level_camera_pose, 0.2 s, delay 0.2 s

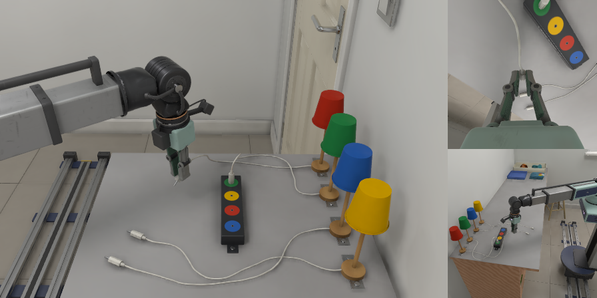R -89 582 767, 6 100 6, 74 0 -67, 13. Camera 692, 1 56 83, 100 -1 0
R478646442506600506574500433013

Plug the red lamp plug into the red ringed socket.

R491643437531592523560500420000
